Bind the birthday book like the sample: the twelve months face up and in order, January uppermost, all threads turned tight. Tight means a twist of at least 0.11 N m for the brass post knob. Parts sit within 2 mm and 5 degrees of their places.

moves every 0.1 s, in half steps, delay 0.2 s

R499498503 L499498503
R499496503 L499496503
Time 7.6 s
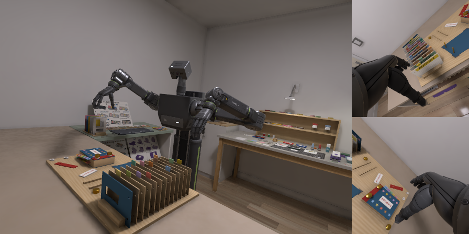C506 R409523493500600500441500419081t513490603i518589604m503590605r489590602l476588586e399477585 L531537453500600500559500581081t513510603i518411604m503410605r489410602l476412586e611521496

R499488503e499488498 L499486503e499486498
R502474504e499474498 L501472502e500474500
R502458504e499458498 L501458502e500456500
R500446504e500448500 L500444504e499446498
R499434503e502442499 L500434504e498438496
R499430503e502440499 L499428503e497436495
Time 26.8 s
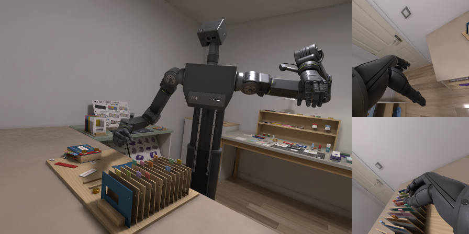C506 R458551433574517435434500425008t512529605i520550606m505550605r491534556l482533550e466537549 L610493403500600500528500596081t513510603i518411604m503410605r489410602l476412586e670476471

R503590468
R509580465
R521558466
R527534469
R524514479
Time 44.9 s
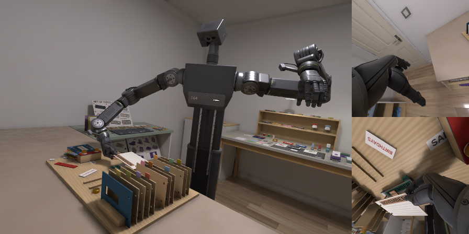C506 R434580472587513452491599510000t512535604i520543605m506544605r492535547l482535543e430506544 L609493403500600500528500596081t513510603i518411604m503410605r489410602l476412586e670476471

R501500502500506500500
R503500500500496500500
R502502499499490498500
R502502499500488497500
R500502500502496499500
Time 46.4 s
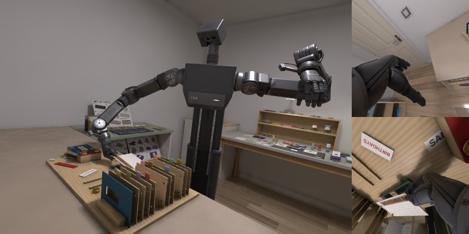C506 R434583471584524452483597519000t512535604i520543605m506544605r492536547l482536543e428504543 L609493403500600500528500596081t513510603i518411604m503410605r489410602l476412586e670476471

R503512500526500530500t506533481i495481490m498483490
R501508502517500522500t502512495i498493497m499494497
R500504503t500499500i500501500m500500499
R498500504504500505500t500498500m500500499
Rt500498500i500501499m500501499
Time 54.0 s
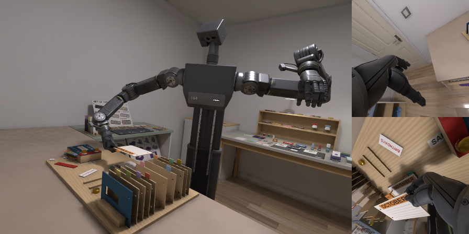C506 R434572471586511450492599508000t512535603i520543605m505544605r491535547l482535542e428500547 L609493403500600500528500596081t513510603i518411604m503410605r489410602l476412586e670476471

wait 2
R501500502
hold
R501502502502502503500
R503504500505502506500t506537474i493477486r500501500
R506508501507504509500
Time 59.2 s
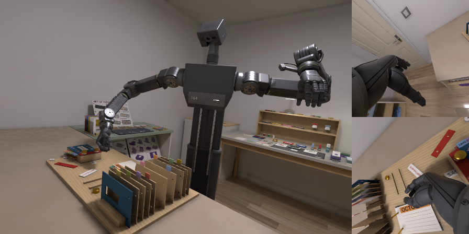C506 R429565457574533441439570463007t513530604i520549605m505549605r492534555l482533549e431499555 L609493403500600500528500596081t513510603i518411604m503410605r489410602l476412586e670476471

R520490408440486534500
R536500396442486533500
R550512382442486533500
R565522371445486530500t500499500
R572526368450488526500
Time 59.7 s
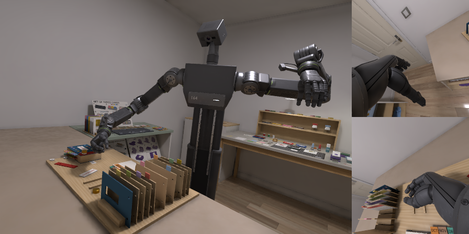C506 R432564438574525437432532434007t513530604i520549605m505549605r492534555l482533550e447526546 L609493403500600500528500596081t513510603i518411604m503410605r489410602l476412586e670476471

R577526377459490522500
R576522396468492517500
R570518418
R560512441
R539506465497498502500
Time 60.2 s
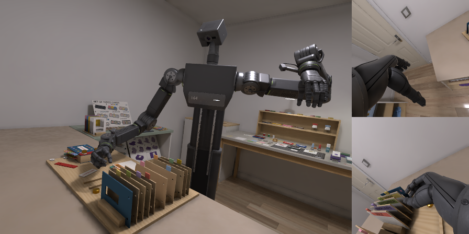C506 R446568414575518436435501424008t513529604i520549605m505549605r492534555l482533550e464542523 L610493403500600500528500596081t513510603i518411604m503410605r489410602l476412586e670476471

R521502484
hold
hold
hold
R509502495
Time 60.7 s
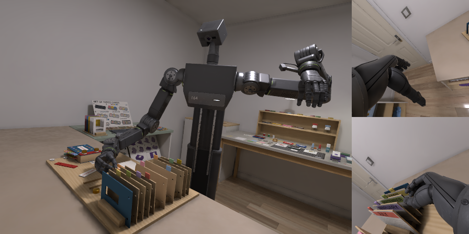C506 R451569410575518436435500424008t513529604i520549605m505549605r492534555l482533550e466543519 L610493403500600500528500596081t513510603i518411604m503410605r489410602l476412586e670476471

R517502489502502499500
R525504483
R525504483t500502500i500498500m500498500
R520504487t500505500i500495500m500496500
Rm500496500
Rt500505500i500495500m500496500
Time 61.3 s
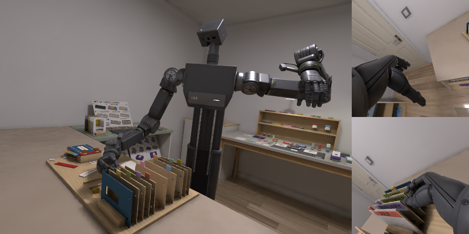C506 R455570407575518436435501424006t513530604i520548605m505549605r492534555l482533550e468544517 L610493403500600500528500596081t513510603i518411604m503410605r489410602l476412586e670476471

Rt500501500i500497500m501500500
R500496500t502517493i498492496m500493496r500500499
R498492501t505532480i496484491m499485490r500500497l500500498e492496503
R486478511t507541470i494479487m498480486l501500498e481492515
R473464524t507538471e469488529
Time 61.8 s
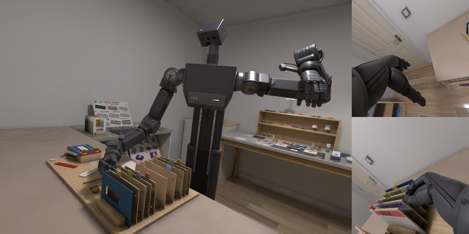C506 R456570406575518436435501424000t513534604i520544605m506545605r492534555l482533549e468544517 L610493403500600500528500596081t513510603i518411604m503410605r489410602l476412586e670476471

R455456540t508538472i496478487r500500498l501501498e462484539
R440454554r500500498e458482547
R418456571r500500498l500500498e456478552
R401458584e456474554
R390460593r500500498l500500498e456470554
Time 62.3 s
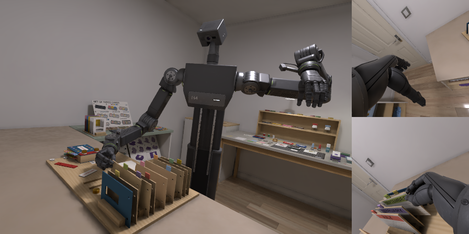C506 R448563412574518436434501424000t513536603i520544605m505545604r492534551l482534546e461541525 L610493403500600500528500596081t513510603i518411604m503410605r489410602l476412586e670476471

R388460597499500498500e455466553
R400464600505500491500
R418472599517500482500r500501498l500501499
R449484588531500471500
R476494574540500464500
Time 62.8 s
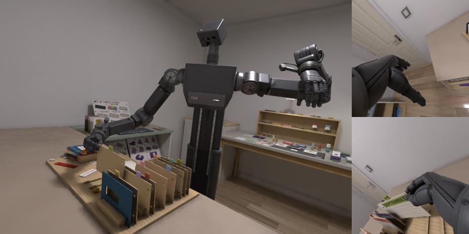C506 R427556432575518436434504425000t513536603i520544605m505545604r492534549l482534544e452533538 L609493403500600500528500596081t513510603i518411604m503410605r489410602l476412586e670476471

R501502563547500459500
R510506555550498456500
R516510553551498458500
R516512553551500458500
R519516554552502460500e454422523
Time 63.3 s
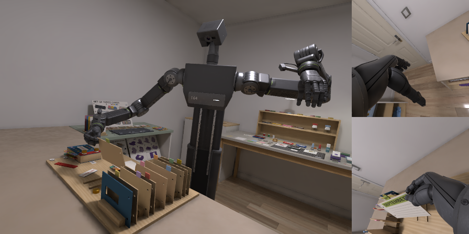C506 R424555446579516441441542432000t513536603i520544605m505545604r492535548l482535543e442520550 L609493403500600500528500596081t513510603i518411604m503410605r489410602l476412586e670476471

R519518554552502460500e455424514
R520522552553502461500
R522528551553502461500
R524530550555502463500
R524534550556502464500
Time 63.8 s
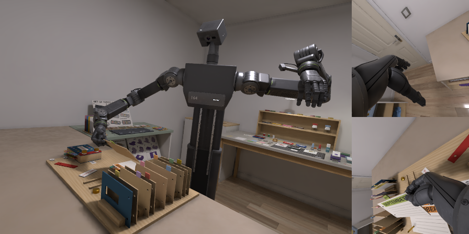C506 R427559457583513445458579456000t513536603i520544605m505545604r492535548l482535543e433505553 L609493403500600500528500596081t513510603i518411604m503410605r489410602l476412586e670476471

R524534550556502464500
R524536550556504464500
R521536547551504468500
R518536539545502473500
R512536526529500482500
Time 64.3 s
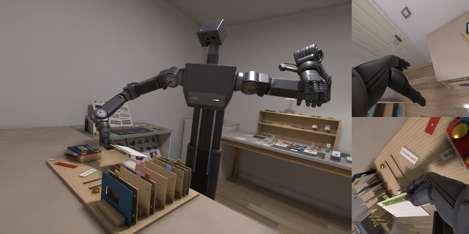C506 R432566467584512448481598492000t513536603i520544605m505545604r492535548l482535543e428498549 L609493403500600500528500596081t513510603i518411604m503410605r489410602l476412586e670476471

R507534515515500491500
R503524508
hold
hold
hold
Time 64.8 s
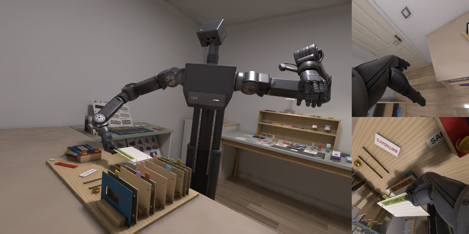C506 R434573471585512449492599509000t513536603i520544605m505545604r492535548l482535543e428501547 L609493403500600500528500596081t513510603i518411604m503410605r489410602l476412586e670476471

R501500502
Rt507537473m499481488r500501499l500501499
R501504502502500499500
R504510502503502500500
R504516502
R504518502
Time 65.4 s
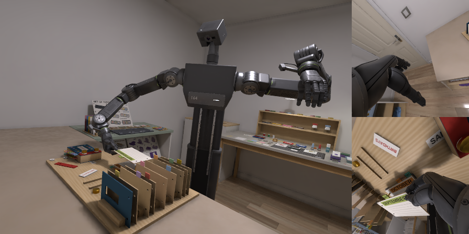C506 R434574471585512449492599510000t513536603i520544605m505545604r492536547l482536543e428501546 L609493403500600500528500596081t513510603i518411604m503410605r489410602l476412586e670476471

R501518502
R501516502
R500514500
R501514502
R500512503500498500500
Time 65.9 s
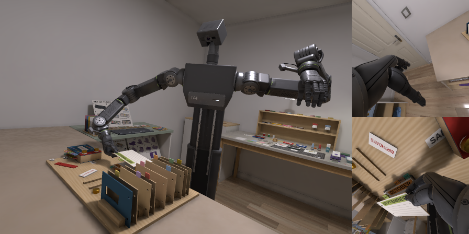C506 R435578471585513449491599510000t513536603i520544605m505545604r492536547l482536542e430504546 L609493403500600500528500596081t513510603i518411604m503410605r489410602l476412586e670476471

R500508503502494499500
hold
R501502502500502500500
R502500503500508500500
R502500503498514501500
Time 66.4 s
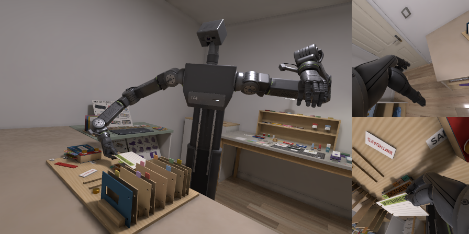C506 R434580471586513451492599511000t513536603i520544605m505545604r492536547l482536542e430507544 L609493403500600500528500596081t513510603i518411604m503410605r489410602l476412586e670476471

hold
R501500502500500500500
R502502499502492499500
R502502499502488499500
R500502500
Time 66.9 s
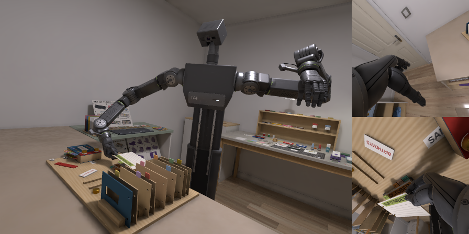C506 R435580471584513447492599511000t513536603i520544605m505545604r492536547l482536542e430506545 L609493403500600500528500596081t513510603i518411604m503410605r489410602l476412586e670476471

R501502502500498500500
R500502503500504500500
hold
hold
hold
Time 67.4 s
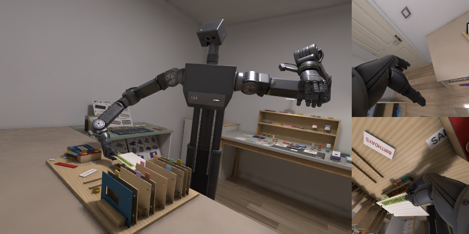C506 R435581471585513449492599511000t513536603i520544605m505545604r492536547l482536542e431507545 L609493403500600500528500596081t513510603i518411604m503410605r489410602l476412586e670476471

R501504502506500508500
R503510500512500516500
R503514500518500524500
R503514500521500527500
R503514500521500527500
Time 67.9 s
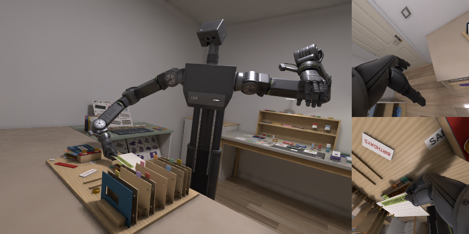C506 R435582471584519449487598515000t513536603i520544605m505545604r492536547l482536542e429505544 L609493403500600500528500596081t513510603i518411604m503410605r489410602l476412586e670476471

R503512500520500522500t504529483i496482491m499485491
R500508500514500515500t501511495i499494497m500494497
R498504501t500499500i500501500m499500500
R498502504502500503500t500498500i500501500m499501500
R495498506t501500500m500499499
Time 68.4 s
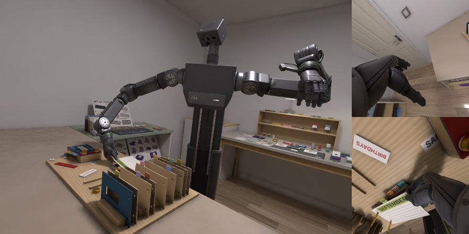C506 R435585471580538453472592528000t512535603i520545605m505546605r492536547l482536542e427501542 L609493403500600500528500596081t513510603i518411604m503410605r489410602l476412586e670476471

R487492513497500502500t501500500m500500499
R479482519494498505500t500499499i500502499m500502499e489466506
R480468520488496507500t500499499i500503499e482446506
R485456514483496511500m500501500
R491446507479496512500t500498501i500501501r500498502l500499501e477414503
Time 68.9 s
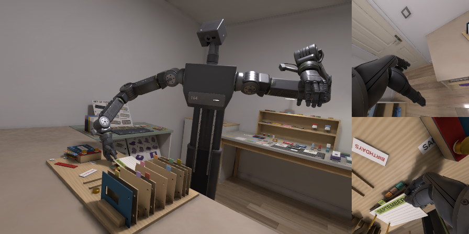C506 R432584473579539453470592527002t513533603i520547605m505548604r492536547l482536542e425496543 L609493403500600500528500596081t513510603i518411604m503410605r489410602l476412586e670476471

R501446502474494512500t500498502r500498505l501498503e481416502
R515450496465490517500t500498501r500499504l500499504e500452530
R525454493457488523500i500501500m501501501r500501504l500499503e527500570
R529456495451488528500t500499500i500501500r500500504l501498503e553540604
R529458495445488533500l501498503e574568615
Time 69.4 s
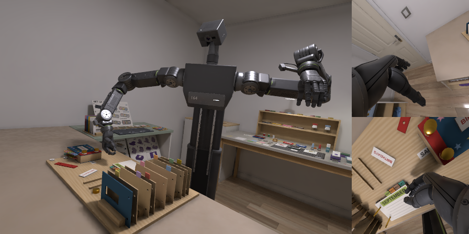C506 R432574473577538449460591508006t512530604i520549605m505549604r492534551l482534546e424484547 L609493403500600500528500596081t513510603i518411604m503410605r489410602l476412586e670476471

R535464493440486534500l500500503e592590609
R541470488437486533500r500500501l500500501e609610595
R547472486437486533500r500500501l500500501e616610577
R551474484437486533500l500500501e619606559
R561480483437484533500
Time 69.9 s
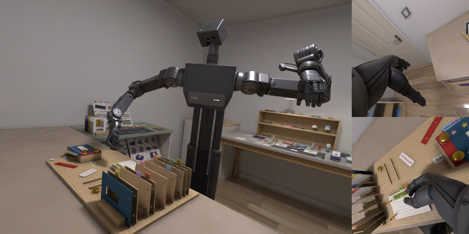C506 R439567471574534442442575469008t512529604i520550605m506550605r492534555l482532549e442501568 L609493403500600500528500596081t513510603i518411604m503410605r489410602l476412586e670476471

R572486482439484532500
R594498478439486532500
R613508473443486531500
R631518467445488530500
R641524464449488529500e645576466
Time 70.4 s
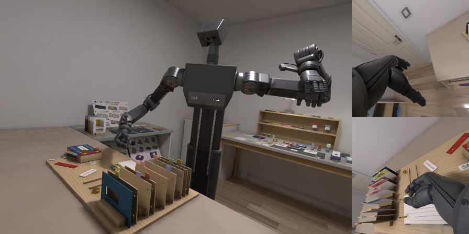C506 R453563467574525437433539437008t512529604i520550605m506550605r492534555l482533550e469522573 L609493403500600500528500596081t513510603i518411604m503410605r489410602l476412586e670476471

R637524462456488524500e611554464
R623524460465490520500e571534468
R598520460477494513500e535524473
R575518460488496507500e508516478
R548512470e493512485
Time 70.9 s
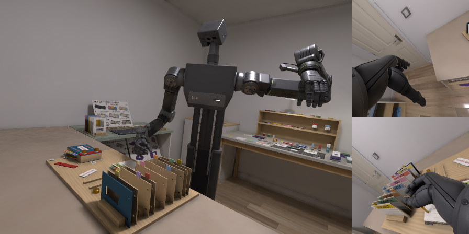C506 R481567459575518436434504425008t512529604i520550605m506550605r492534555l482533550e492534567 L610493403500600500528500596081t513510603i518411604m503410605r489410602l476412586e670476471

R525506483e491506492
Re495502496
hold
hold
hold
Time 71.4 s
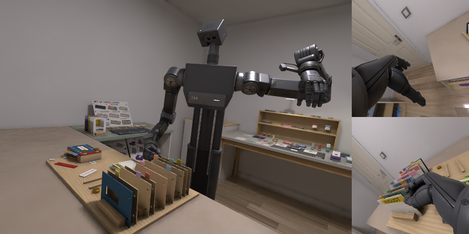C506 R489569454575517436435500424008t512529604i520550605m506550605r492534555l482533550e491535565 L610493403500600500528500596081t513510603i518411604m503410605r489410602l476412586e670476471

hold
hold
R496502501
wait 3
R507502492e495502496
R516504485500502500500e492504493
R522504480e491506489
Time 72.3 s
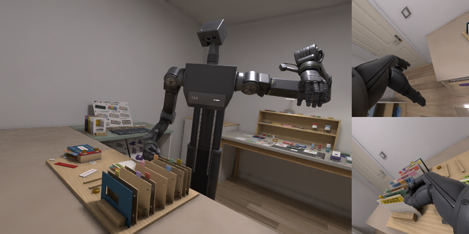C506 R488570454575517436435500424008t512529604i520550605m506550605r492534555l482533550e491535564 L610493403500600500528500596081t513510603i518411604m503410605r489410602l476412586e670476471

R522504480t500502500i500497500m500497500e493506491
R516504485t500505500i500495500m500495500
Ri500494500m500494500
Rt500504500i500494500m500494500
R501500502t501508497i499496498m499496498
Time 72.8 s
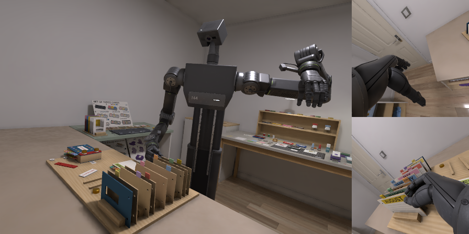C506 R492571450575517436435500424002t512532604i520547606m506546606r492534555l482533550e490537562 L610493403500600500528500596081t513510603i518411604m503410605r489410602l476412586e670476471

R501498502t503525488i497488494m498489493r500500498l500500498
R498494504t507539474i495482489m498482487l501500498
R486480511t508540470i495479487m499480485r500500497
R470464523m501479486l501501498
R454456538r500500498l501500498
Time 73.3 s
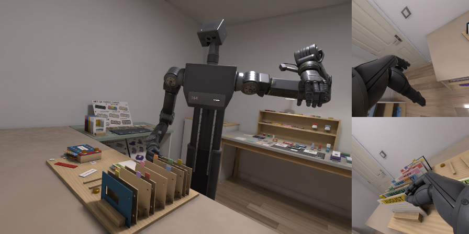C506 R493570450575517436435500424000t512534604i520544605m503544605r492534554l482533549e489536563 L610493403500600500528500596081t513510603i518411604m503410605r489410602l476412586e670476471

R439454552i495478488r500500498l500500498
R419456568t507539472r500500498l500500498
R401458582e473448554
R390460593i495477486m498479485r500500498l500500498e476444551
R387462595500500497500e476444547
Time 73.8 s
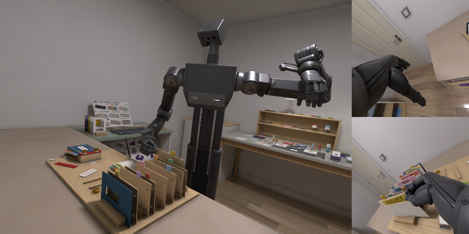C506 R481562459574518436435500424000t513536603i520545606m505544605r492534550l482533546e483528572 L610493403500600500528500596081t513510603i518411604m503410605r489410602l476412586e670476471

R389466589508500491500e474448538
R398474574518500484500t506537472r499501498l500501499e463452531
R417484549531500471500e450456521
R437496526540500464500e439458509
R452504507547502459500e424456500
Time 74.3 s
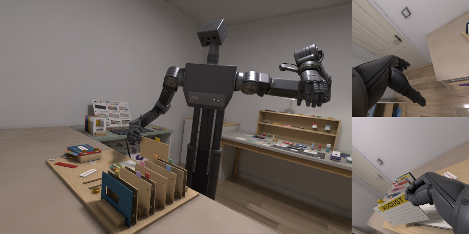C506 R459555477576518437435508424000t513536603i519545605m505544605r492534548l482534544e476517580 L610493403500600500528500596081t513510603i518411604m503410605r489410602l476412586e670476471

R460508498550502456500e418454493
R465510494551502458500e418460485
R465512491551502458500e423468476
R465516491552502460500t505537473r500501499l500501499e431478470
R464518490552502460500e435486462
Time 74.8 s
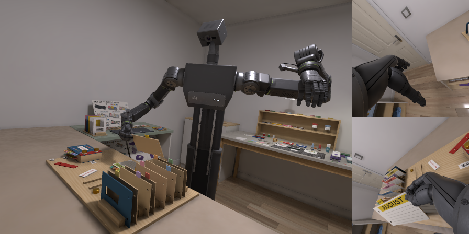C506 R450556478580515443444551435000t513536603i519545605m505544605r491535547l482534543e460509579 L610493403500600500528500596081t513510603i518411604m503410605r489410602l476412586e670476471

R466524489553504461500e436488456
R466528486555504463500e427482448
R467532483556504464500e417472438
R465532481556504464500
R464534480556504464500
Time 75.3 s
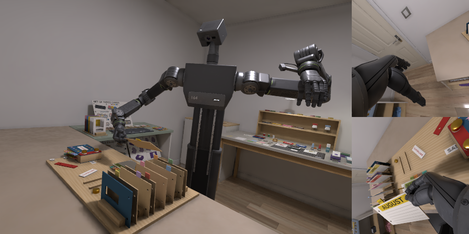C506 R443560476583512446463584461000t513536603i519545605m505544605r491535547l482535543e445505569 L610493403500600500528500596081t513510603i518411604m503410605r489410602l476412586e670476471

R465534481555504467500
R467536483552504470500
R472536486546504474500e453490420
R481536492531502484500e472500441
R489534496517502492500
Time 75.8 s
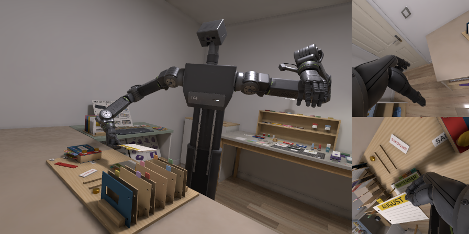C506 R436568472585511449486599498000t513536603i519545605m505544605r491535547l482535543e431502552 L609493403500600500528500596081t513510603i518411604m503410605r489410602l476412586e670476471

R496524501
Rt505536474i494476486r500501500
hold
hold
hold
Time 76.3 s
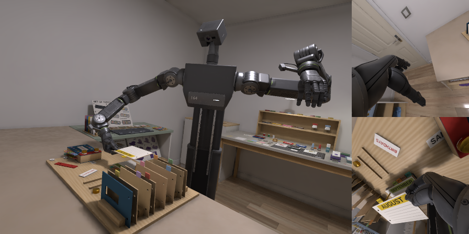C506 R434574471585512449492599509000t513536603i520545605m505544605r492536547l482535543e430503548 L609493403500600500528500596081t513510603i518411604m503410605r489410602l476412586e670476471

hold
hold
R504496502
hold
hold
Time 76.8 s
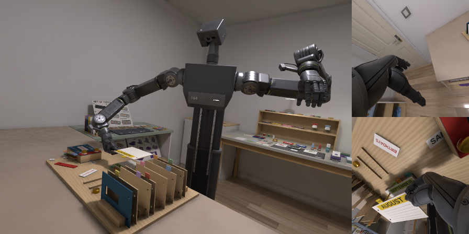C506 R434574471585512449491599509000t513536603i520544605m505544605r492536547l482535543e430503548 L609493403500600500528500596081t513510603i518411604m503410605r489410602l476412586e670476471

hold
hold
R500504503504500505500
R498506504507500512500
R499508506511500517500
R499508506511500517500
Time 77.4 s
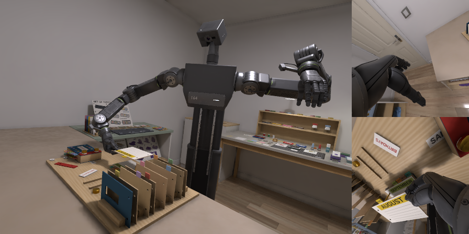C506 R434574471585515449489599511000t512536603i520544605m505544605r492536547l482535543e429502548 L609493403500600500528500596081t513510603i518411604m503410605r489410602l476412586e670476471

R501512504507500512500
R500514503505500506500
R500516503
R500516503
R501514502
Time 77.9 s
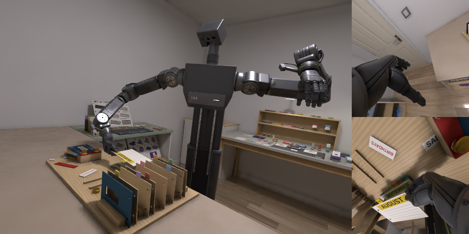C506 R434577472583524450481597516000t512536603i520544605m505544605r492536547l482535543e428500547 L609493403500600500528500596081t513510603i518411604m503410605r489410602l476412586e670476471

R501512502498500501500
R501508502498496501500t505536475m497478484
R498504501498492501500
R498502501498496501500
R500502503500504500500
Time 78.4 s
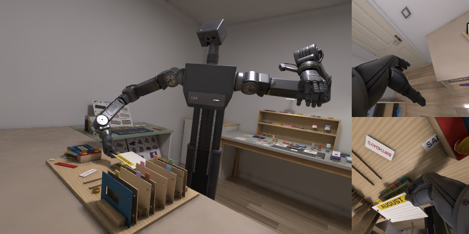C506 R434579472584525452480597515000t512535603i520544605m506544605r492536547l482535543e429503546 L609493403500600500528500596081t513510603i518411604m503410605r489410602l476412586e670476471

R502502503498512501500
R502500503498514501500
R502500503498506501500
R501500502500496500500
R502500499500490500500
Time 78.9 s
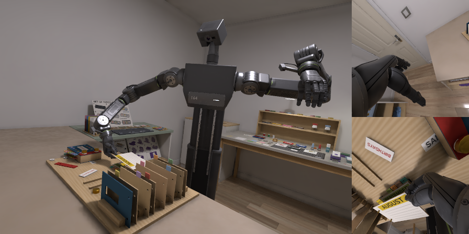C506 R434580472581525448480597515000t512535603i520544605m506544605r492536547l482535543e429502548 L609493403500600500528500596081t513510603i518411604m503410605r489410602l476412586e670476471

R500502497502488499500
R501502502500494500500
R500502503500502500500
hold
hold
